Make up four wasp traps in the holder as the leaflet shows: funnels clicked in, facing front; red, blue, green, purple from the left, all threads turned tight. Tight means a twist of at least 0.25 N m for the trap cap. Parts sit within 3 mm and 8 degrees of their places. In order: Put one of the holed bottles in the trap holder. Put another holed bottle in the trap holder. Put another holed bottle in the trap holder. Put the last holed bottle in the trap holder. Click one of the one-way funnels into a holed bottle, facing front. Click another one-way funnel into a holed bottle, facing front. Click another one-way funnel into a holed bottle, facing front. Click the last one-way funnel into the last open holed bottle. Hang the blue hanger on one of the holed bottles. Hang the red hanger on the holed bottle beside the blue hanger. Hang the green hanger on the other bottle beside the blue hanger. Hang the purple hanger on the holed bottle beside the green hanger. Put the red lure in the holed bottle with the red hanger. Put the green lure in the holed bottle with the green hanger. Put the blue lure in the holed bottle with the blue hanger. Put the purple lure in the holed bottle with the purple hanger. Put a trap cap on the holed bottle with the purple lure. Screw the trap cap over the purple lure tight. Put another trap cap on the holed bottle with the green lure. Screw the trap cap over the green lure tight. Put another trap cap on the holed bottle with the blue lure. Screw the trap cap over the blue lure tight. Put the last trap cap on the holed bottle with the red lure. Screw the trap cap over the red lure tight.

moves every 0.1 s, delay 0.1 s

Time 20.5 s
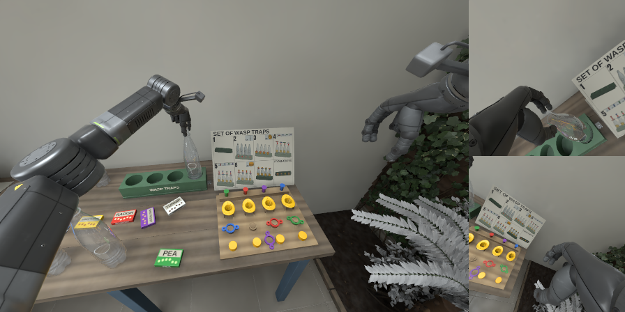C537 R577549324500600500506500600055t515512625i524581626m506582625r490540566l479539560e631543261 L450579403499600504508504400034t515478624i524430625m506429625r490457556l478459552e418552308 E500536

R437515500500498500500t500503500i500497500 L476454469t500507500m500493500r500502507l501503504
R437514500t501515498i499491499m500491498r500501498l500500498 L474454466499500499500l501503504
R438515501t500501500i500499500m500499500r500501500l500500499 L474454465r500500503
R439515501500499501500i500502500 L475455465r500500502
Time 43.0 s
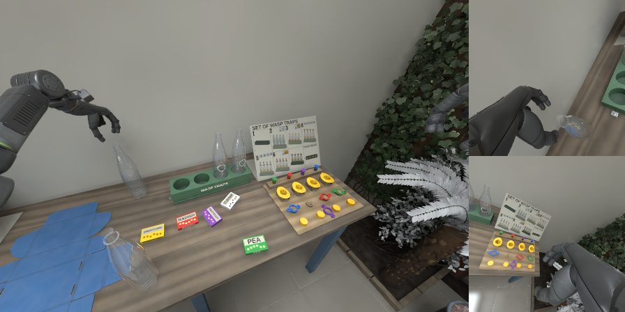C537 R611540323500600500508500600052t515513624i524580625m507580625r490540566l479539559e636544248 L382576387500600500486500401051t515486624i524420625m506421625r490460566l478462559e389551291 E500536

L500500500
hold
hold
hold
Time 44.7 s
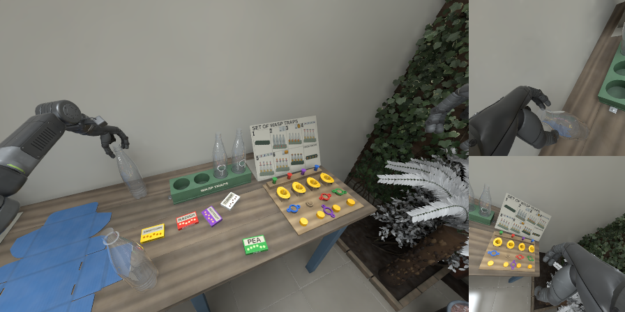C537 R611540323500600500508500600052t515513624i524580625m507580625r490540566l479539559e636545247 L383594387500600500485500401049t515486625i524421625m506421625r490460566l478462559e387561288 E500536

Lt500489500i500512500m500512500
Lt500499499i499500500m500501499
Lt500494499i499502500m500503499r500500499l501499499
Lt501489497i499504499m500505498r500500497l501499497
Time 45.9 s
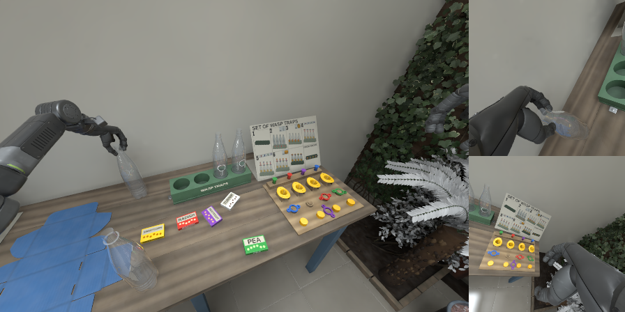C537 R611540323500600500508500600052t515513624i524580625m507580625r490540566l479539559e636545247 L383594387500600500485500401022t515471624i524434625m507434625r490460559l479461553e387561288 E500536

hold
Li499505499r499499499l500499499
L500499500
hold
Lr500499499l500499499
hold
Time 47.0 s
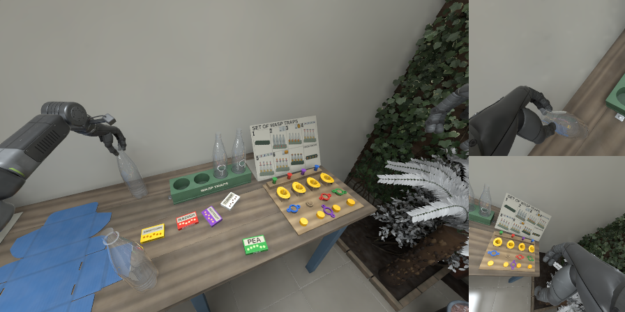C537 R611540323500600500508500600052t515513624i524580625m507580625r490540566l479539559e636544247 L383594387500600500511500401022t515471624i523435625m507434625r490458556l478458551e385561286 E500536

L500499499500456500500
L501499500500456500500
L501499500500456500500
L500499500500455500500
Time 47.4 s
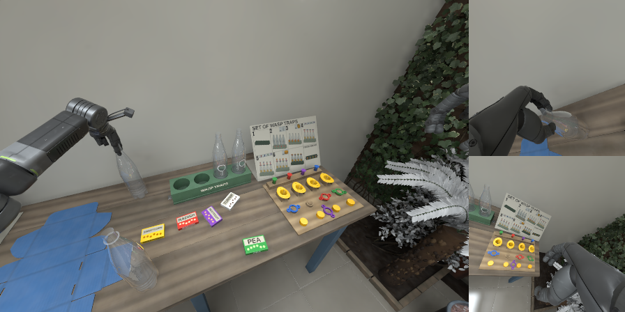C537 R611541323500600500508500600052t515513624i524580625m507580625r490540566l479539559e636545247 L383594386500600500563500422022t515471624i523435625m507434625r490458556l478458551e387560289 E500536

L500499499500456500500
L501499499500459500500
L500499499500472500500
Lt501492498i500504499m499506498r500499500
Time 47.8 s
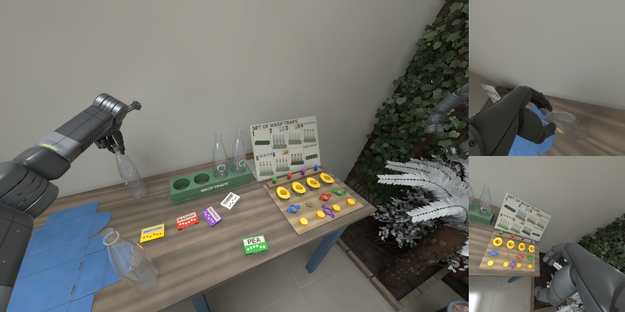C537 R611541323500600500508500600052t515513624i524580625m507580625r490540566l479539559e636545247 L383594387500600501594500466022t515471624i523435625m507434625r490458556l478458551e398558298 E500536

L499499498t500497500i500501500m500502500
L499499498500500500500t500501500i500499500m500499500r500501500
Lt500501500i500498500m500498500r500501500
Lt500501500i500498500m500498500
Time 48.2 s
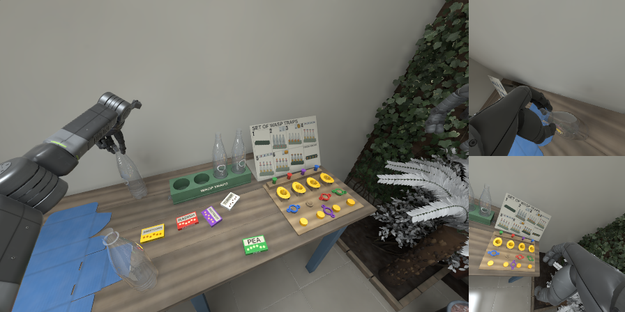C537 R611541322500600500508500600052t515513624i524580625m507580625r490540566l479539559e636545247 L383594386500600501596500472025t515473624i524433625m506433625r490458556l478458551e402558300 E500536

Lt500502500i500498500m500497500
Lt500506500i500495500m500495500r500500501l500501501
Lt500511500i500490500m500490500r500502503
Lt500509500r500501506l501502505
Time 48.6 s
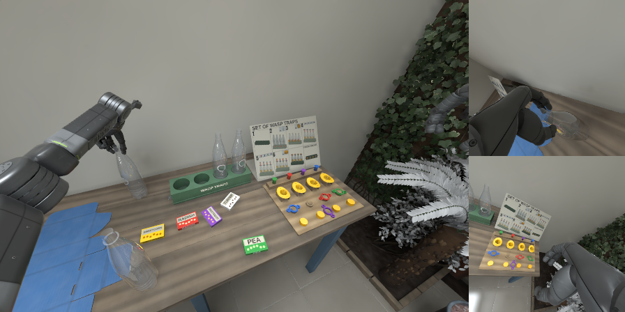C537 R611541323500600500508500600052t515513624i524580625m507580625r490540566l479539559e636545247 L383594387500600500596500472033t515477624i524429625m506429625r490459557l478459551e402558300 E500536

Ll501501503
Lr500500503l501501506
Lr500500502
L499499499500503500500r500500502l500501504e496498497
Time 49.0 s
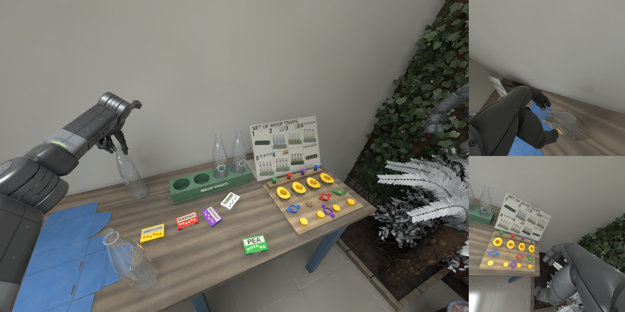C537 R611541323500600500508500600052t515513624i524580625m507580625r490540566l479539559e636545247 L383594387500600501596500472047t515484624i524422626m506422625r490460562l479460557e402558300 E500536

L499499499500520500500r500500502e479500487
L498499499500538500500r500500502
L498500498500551499500r500500502
L499499498500555499500
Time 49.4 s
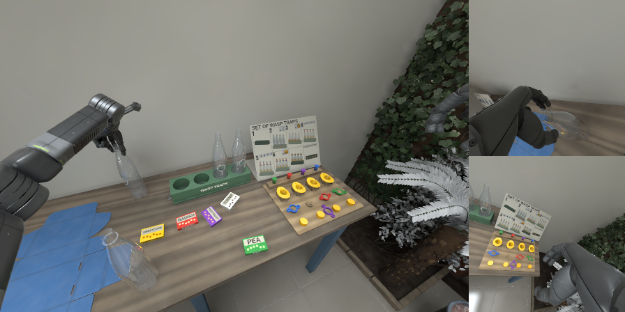C537 R611541322500600500508500600052t515513624i524580625m507580625r490540566l479539559e636544247 L383594386500600500583500444048t515485624i524422626m506422625r490460565l478461560e395558296 E500536

L499499498500556499500
L500498499501556500500
L500499500501553499500e492502491
L500498500501550499500
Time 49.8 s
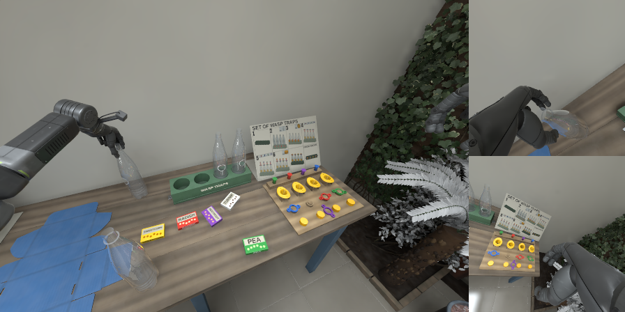C537 R611540323500600500508500600052t515513624i524580625m507580625r490540566l479539559e636544248 L383594386500600499525499403048t515485624i524422626m506422625r490460566l478461560e385561287 E500536

L500498500501536499500
L501499500
L500500499501505500500
hold
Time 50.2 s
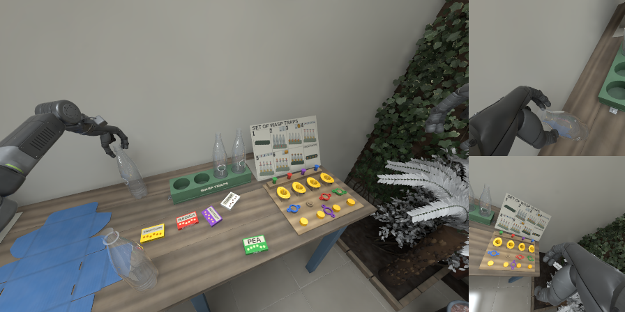C537 R611540323500600500508500600052t515513624i524580625m507580625r490540566l479539559e636544247 L383594386500600500486500401048t515485624i524422626m506422625r490460566l478461560e386561287 E500536

hold
hold
L500498499
L500498498499499501500t500497500i500503500m500503500
Lt500492500i500509500m500509500
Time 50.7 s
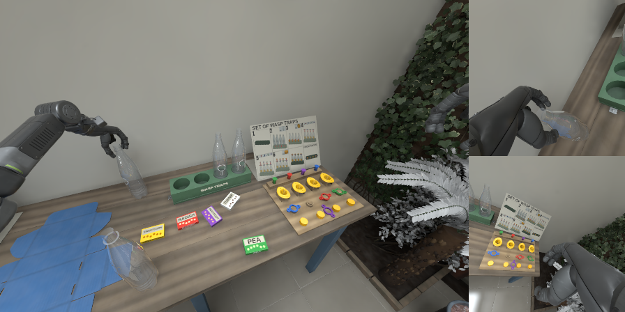C537 R611540323500600500508500600052t515513624i524580625m507580625r490540566l479539559e636544247 L383594386500600500485500401048t515484624i524422626m506422625r490460566l478461560e386561287 E500536

Lt500488500i500512500m500512500
Lt500489500i500508500m500511500
Lt500497500i500506500m500506500
Lt500501500i500501500m500501500
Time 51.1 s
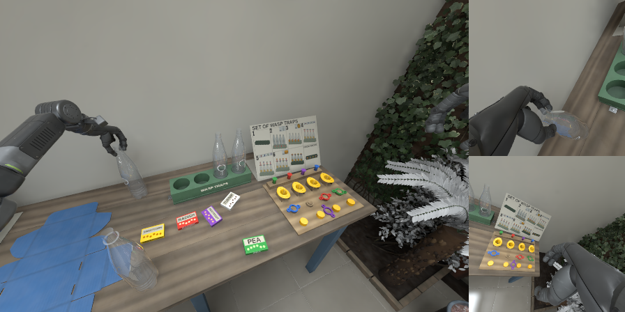C537 R611540323500600500508500600052t515513624i524580625m507580625r490540566l479539559e636544247 L383594386500600500486500401026t515474625i524433626m506433626r490460566l478461560e386561287 E500536

Lt501496499i500503499m500502499r500500499l501500499
Lt501489498i499504499m500504498r500500497l501500497
Lt501487497i499506499m500505498
Li499506498r500500497l501500497
Lt501487497i499508498m500507498r500500497l501500497
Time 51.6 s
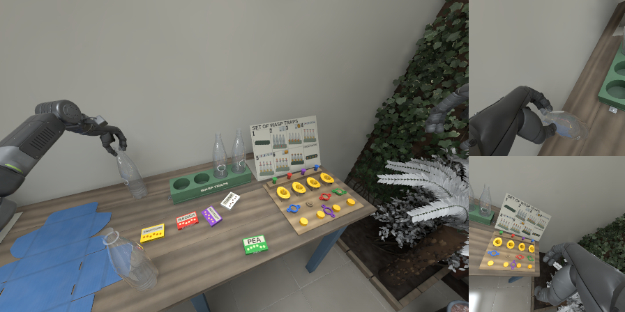C537 R611540323500600500508500600052t515513624i524580625m507580625r490540566l479539559e636544247 L383594386500600500486500401023t515473624i524435626m506434625r490460564l479461557e386561287 E500536

Lt501490497i499507498r500500497
Lt500492498i499506499m500505498r500500497l500500498
Lr500500497l500500498
L501491499t501491498i500505499
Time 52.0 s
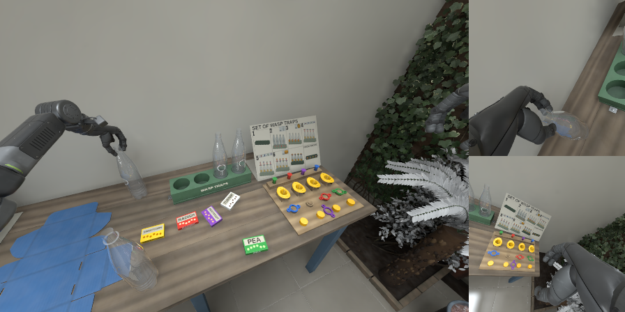C537 R611540323500600500508500600052t515513624i524580625m507580625r490540566l479539559e636544247 L383594386500600500486500401023t515473624i524436625m507435625r491460560l479461554e386561287 E500536

L503477500501500499500r500499498l500499498
L512464500502497499500
L524457500502493500500
L535456500502489501500r499499499l500499499
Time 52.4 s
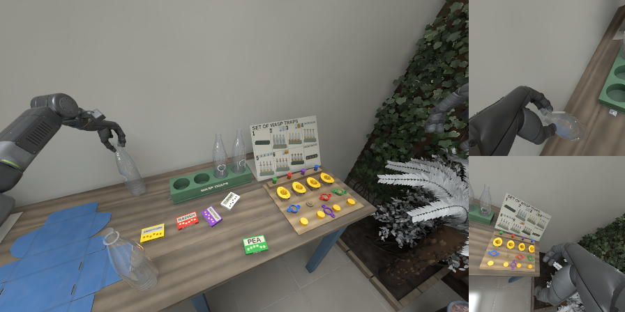C537 R611540323500600500508500600052t515513624i524580625m507580625r490540566l479539559e637544247 L385587386501600501487501401023t515473624i524436626m507435625r491459557l479460552e386558288 E500536

L541455501502487501500
Re500500500 L543457501502485501500t501488497m499506498r499499499e509480508
L544458501502485501500t501487497i498506498r500498499l500499500e513478509
L547462501503485501500
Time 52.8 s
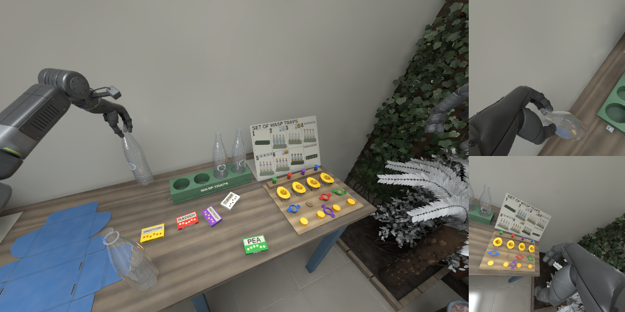C537 R611540323500600500508500600052t515513624i524580625m507580625r490540566l479539559e636544248 L399571387499600503503503400023t515473624i524436626m507435625r490459557l478459551e388552290 E500536

L551469501503485501500i499507498
L555479501503485500500
L557489501502485500500
L558499501502485500500
